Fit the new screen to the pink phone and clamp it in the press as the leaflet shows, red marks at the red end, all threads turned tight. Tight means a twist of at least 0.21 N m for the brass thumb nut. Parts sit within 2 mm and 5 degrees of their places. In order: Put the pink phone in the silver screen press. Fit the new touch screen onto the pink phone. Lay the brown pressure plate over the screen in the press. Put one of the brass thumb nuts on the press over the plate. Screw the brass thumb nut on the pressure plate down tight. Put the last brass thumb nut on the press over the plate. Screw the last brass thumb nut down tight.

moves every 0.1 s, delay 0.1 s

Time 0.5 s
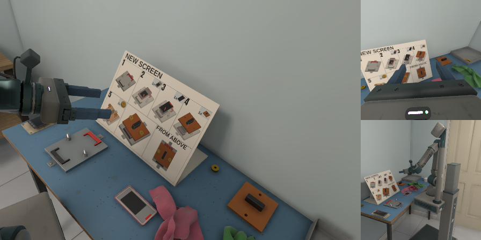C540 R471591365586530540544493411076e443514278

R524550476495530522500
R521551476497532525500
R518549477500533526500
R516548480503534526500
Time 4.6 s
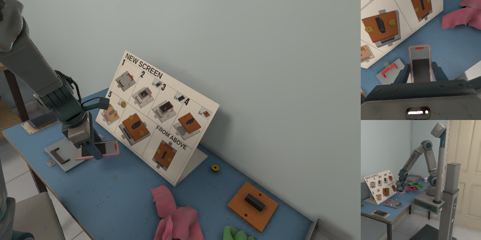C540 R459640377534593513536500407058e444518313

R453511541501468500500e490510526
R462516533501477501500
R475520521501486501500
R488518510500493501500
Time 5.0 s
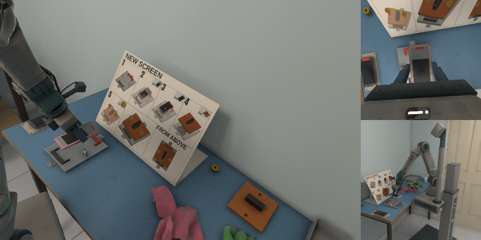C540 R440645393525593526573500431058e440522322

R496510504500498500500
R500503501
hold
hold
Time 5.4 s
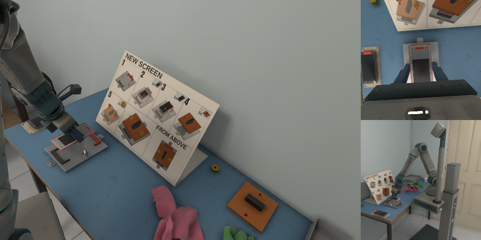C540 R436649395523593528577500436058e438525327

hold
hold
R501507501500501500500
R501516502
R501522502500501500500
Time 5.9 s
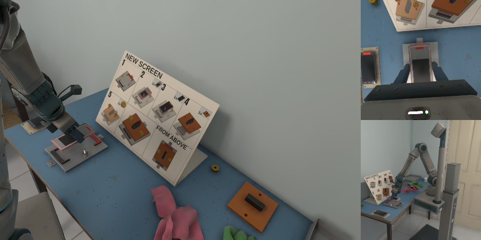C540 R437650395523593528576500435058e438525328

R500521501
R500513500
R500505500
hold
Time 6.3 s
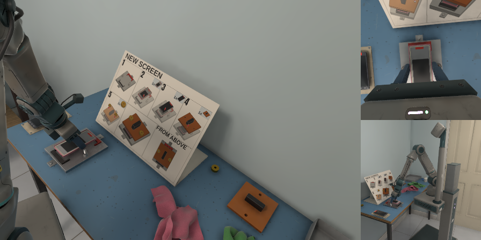C540 R437658396524593527576500435058e435529334

hold
hold
R500505500
R500510499
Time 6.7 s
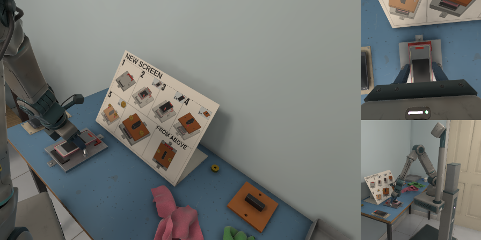C540 R437658396524593527576500435058e435529334

R500511500
R500508500
R501504500
hold
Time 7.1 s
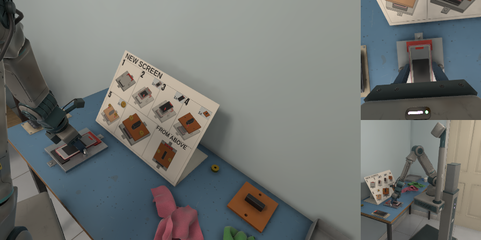C540 R437662396524593527576500435058e433531337

hold
R500501500500500500510
R500501500500500500506
hold
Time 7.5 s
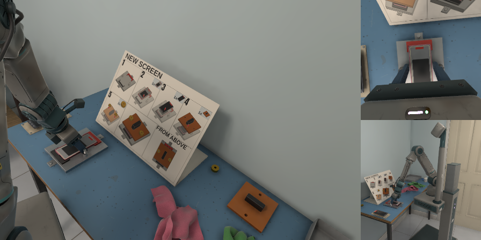C540 R437662396524593527576500435063e433531337

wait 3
R500489499
R499477500
R495470505500500501500
R488473510498500502500
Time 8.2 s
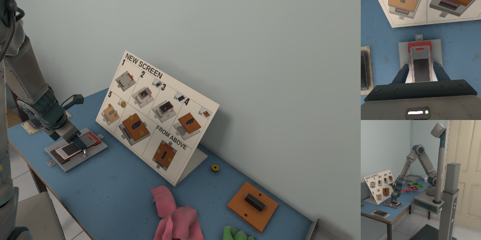C540 R437657396524593527576500435064e435529335

R477482521495500504500
R466488529493500506500
R459494535491500508500
R456499537490500510500
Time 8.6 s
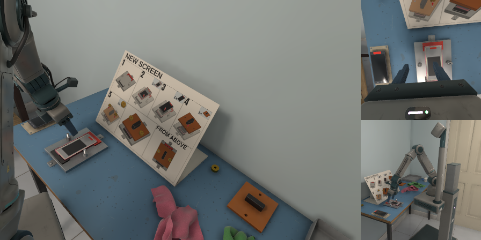C540 R426650405518596520576500434064e440529335

R456503538490500510500
R456506537490500510500
R459509535491500508500
R465513531493500507500e490537533
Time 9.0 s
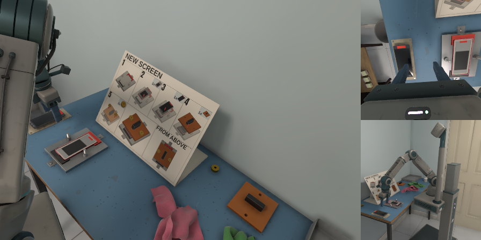C540 R408651420506600506575499434064e441541351

R476517522496500505500
R485519512
R495513505
hold
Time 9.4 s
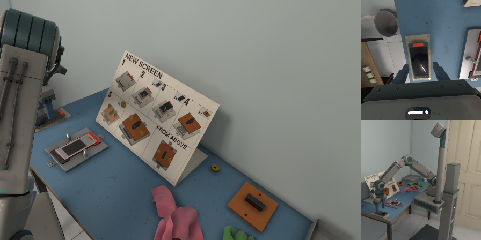C540 R399658427500600500575500434064e438554361

R500500500
hold
hold
R500507499
R499513499499501500500
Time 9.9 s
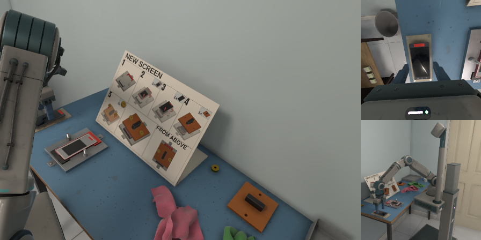C540 R399659428500600500575500434064e437555362

R499516499
R499511500
R500506499
R500502500
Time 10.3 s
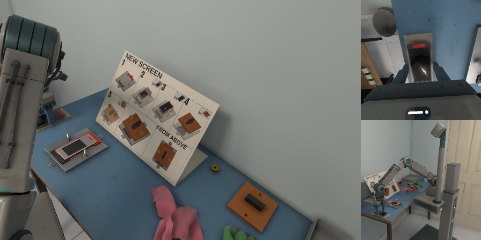C540 R399664427500600499575499434064e436557364

hold
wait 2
R501500500501500500486
hold
hold
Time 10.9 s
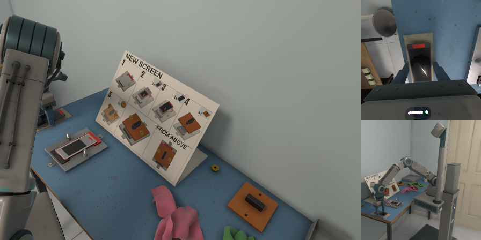C540 R399664427500600500575500434063e436558364

R500499500
R500493499
R501482498500500500493
R508473492500500500504
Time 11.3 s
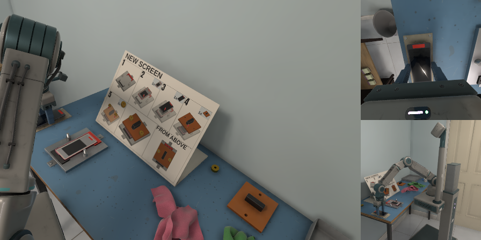C540 R399664427500600500575500434055e437557363

R519470483
R530474473
R538480466499500500500
R542488462
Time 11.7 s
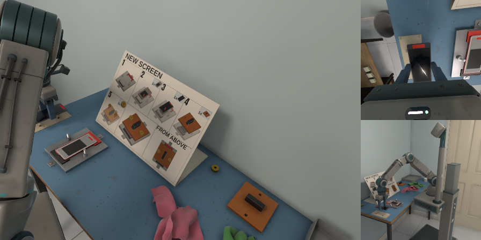C540 R405653422500600501575500434055e442547356

R543493461
R543498461
R542503461
R538509465
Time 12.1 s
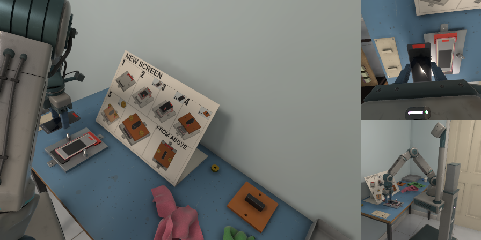C540 R423649407500600500575500434055e452536344

R531514473
R520519483
R509523492
R502520497
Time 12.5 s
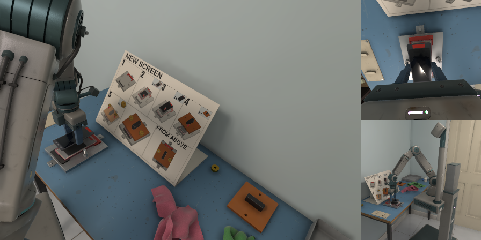C540 R435654396500600500575500434055e457532338

R500511500
R500503500
hold
hold
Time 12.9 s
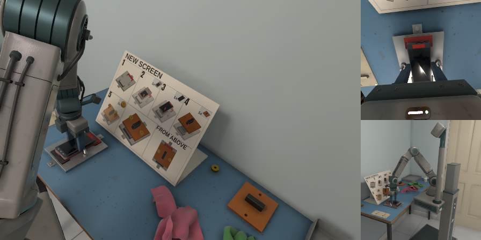C540 R436660395500600500575500434055e458534341

R500504500
R501507501
hold
R500502501
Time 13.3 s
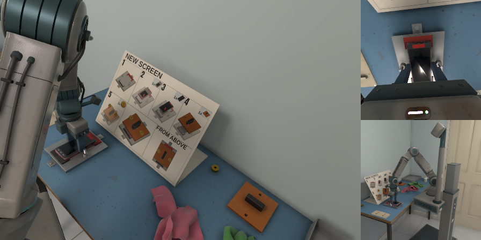C540 R436661395500600500575500434055e458535342

hold
hold
R500500500
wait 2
R501499500500501500510
R501499500500501500506
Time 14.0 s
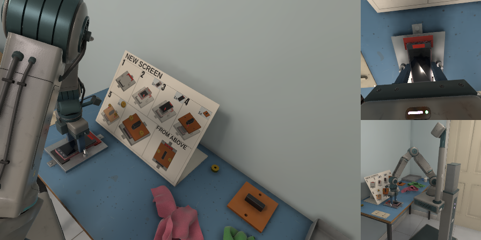C540 R436661395500600500575500434055e458535342

R500498500
Re496498499
R500499500
hold
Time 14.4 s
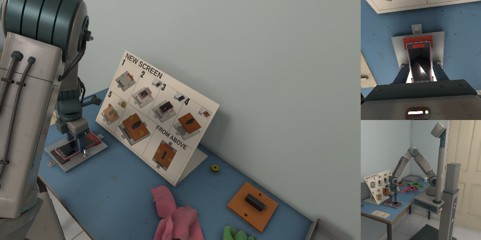C540 R436661395500600500574500433061e457535342

hold
R500500500500500500465
hold
hold
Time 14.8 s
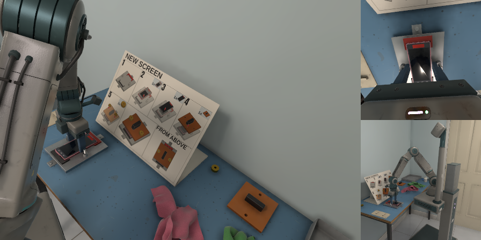C540 R436661395500600500574500433043e457535342

hold
R500501500
R500502500
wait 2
R501502501
R502502501
R501502502
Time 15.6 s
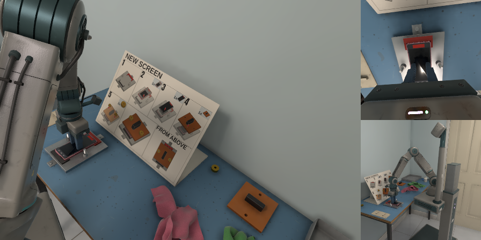C540 R436661395500600500574500433026e457535342

hold
R498500501
R498500499
R499501498
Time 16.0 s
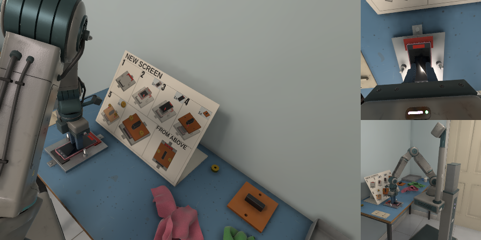C540 R436661396500600500574500433026e457535343

R501501497500499500500
R502501498
R503501499
R502501500
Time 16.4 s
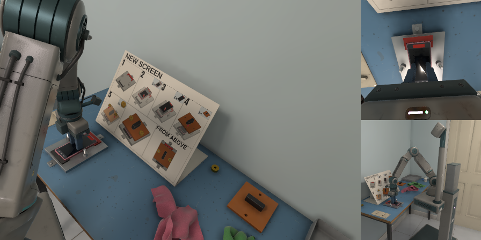C540 R436661395500600500575500434026e457535342

R501501501
R500501501
hold
hold
R500486500
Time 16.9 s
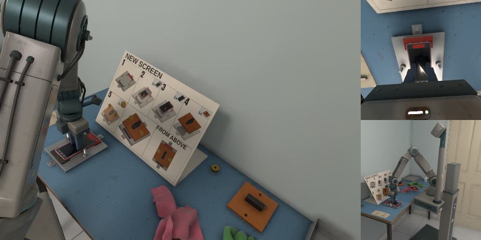C540 R436661395500600500575500434026e457535342

R503472499500501500516
R515461494501504499500
R529462488501508498500
R542467480502512498500
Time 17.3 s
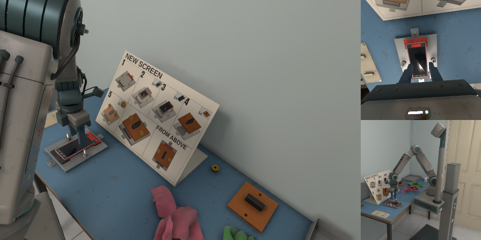C540 R440650394501600501573500431042e458530336

R549475472502514498500
R551482465502515497500
R550486462502516497500
R549489460502517496500
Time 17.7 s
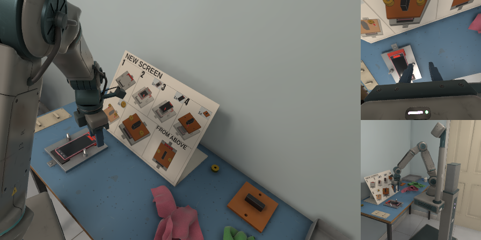C540 R459641383505600503558500418042e459522319

R550491458502518496500
R549493458501518496500
R550494459501519496500
R552496461501520495500
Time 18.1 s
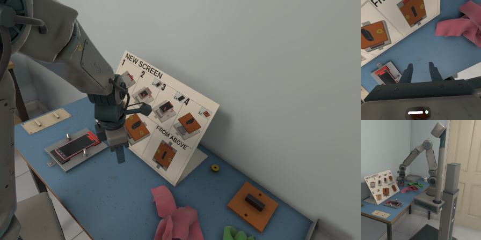C540 R480637367510599504536500407042e456517305

R555496464501520495500
R558497470500520495500
R561498476500521494500
R563500483499521494500
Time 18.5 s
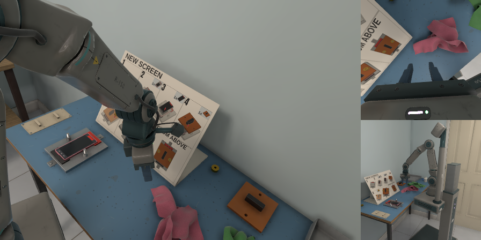C540 R502636353517598502508500400042e456516299

R565501489499520494500
R566502495499520495500
R566503500499520495500
R565504504499519495500e533518527
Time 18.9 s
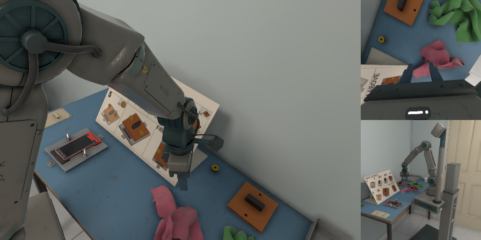C540 R528636350524597495480500402042e467519304

R564505507499518495500
R564506508498518495500
R564508506498517495500
R564511503498516496500
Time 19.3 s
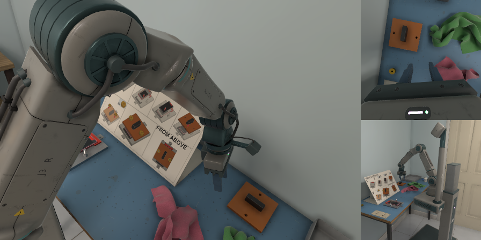C540 R554638352527595486455499411042e481527315

R562514500498515496500
R557519497498513497500
R550524494498511497500
R534527494499507498500
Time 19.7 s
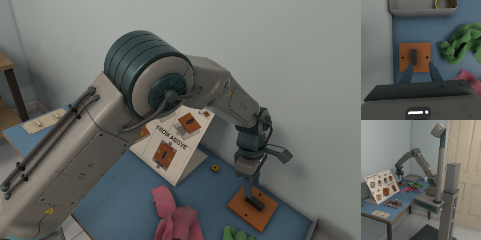C540 R578645352527594478438499421042e496541324

R518526497500504498500
R506516499
R501506501
R500501501500500500500
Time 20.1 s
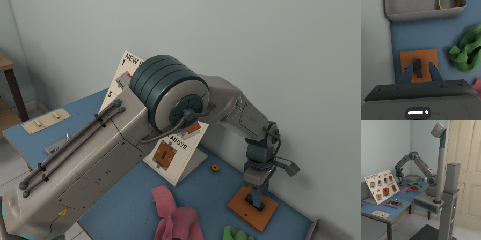C540 R585653350528593476434500425042e504550328

hold
hold
R501506504
R501513507
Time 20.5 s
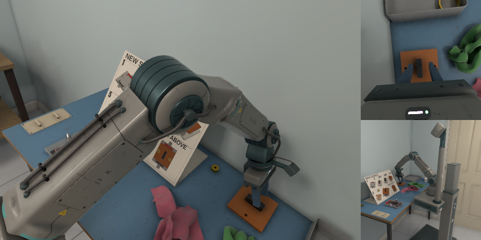C540 R585653351528593476434500425042e504551328

R501519506
R501518502
R500515500
R500511500
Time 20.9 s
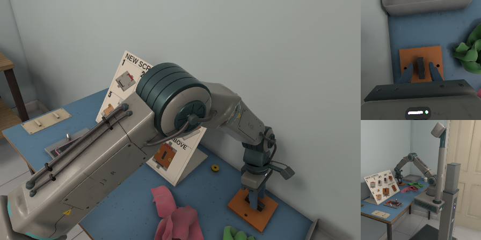C540 R585660352528593476434500425042e506554330

hold
R500502500
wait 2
R500500500500500500460
R500499500500500500460
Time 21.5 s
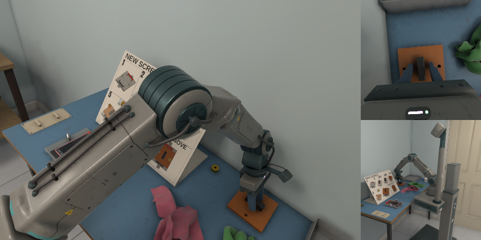C540 R585662353528593476434500425042e507556331

R500499500500500500460
hold
R500500500500500500463
hold
R498494496500499500500
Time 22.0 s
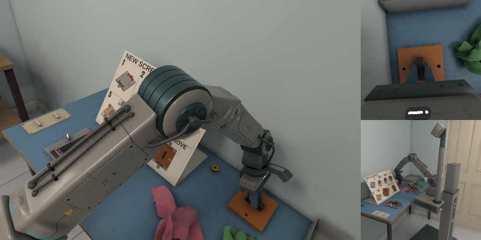C540 R585662353528593476434500425018e507556331

R494482490500498500500
R485468483500496500500
R473460476500492500500
R462459475500489500500
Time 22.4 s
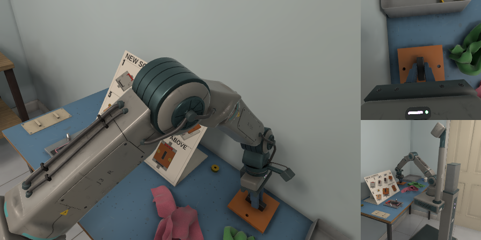C540 R583656349528593477436500423018e504550327

R453460479500487500500
R447463488499486501500
R443467496499484501500
R440472503500483501500
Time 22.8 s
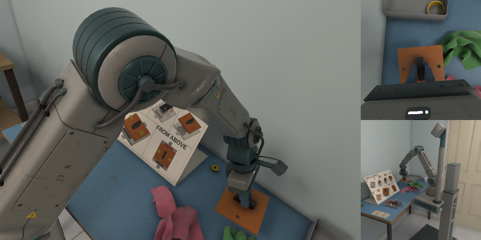C540 R566640341532593482450500413018e487531315

R439477509500483500500
R438481514500482500500
R438484519499481500500
R437486522500481501500
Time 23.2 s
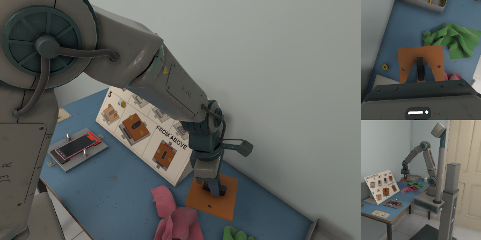C540 R541630343536593490473500404018e468520305

R437489525500480501500
R438492527500480501500
R439494529500480500500
R439496531500480500500
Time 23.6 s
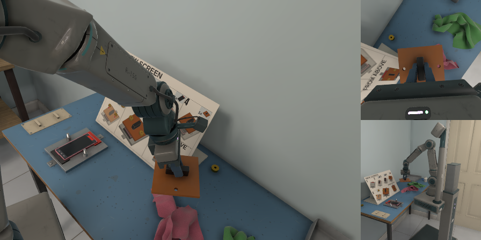C540 R516626352537593500500500400018e454515297

R439498532500480501500
R439501533500480501500
R440503534500480501500
R440505535500481500500
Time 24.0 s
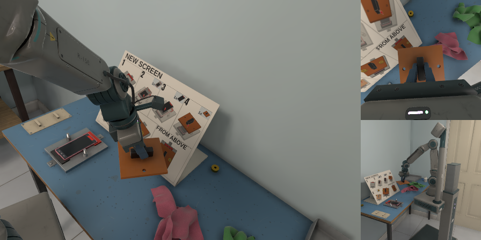C540 R492625363536593510527500404018e447515293

R441507536500481500500
R442510537500482501500
R443512537500483501500
R444516536500484500500
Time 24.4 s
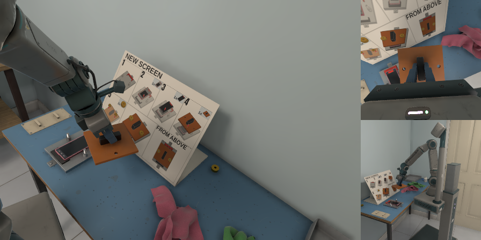C540 R468628377532593519551500414018e447515299

R445520536500484500500
R450527534500486501500e500514546
R456533530501488501500
R467536522501490500500
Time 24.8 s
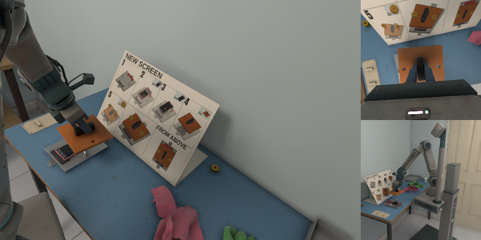C540 R446636390527593524568499427018e448519315

R481533513501493500500
R493524505
R499512501
hold
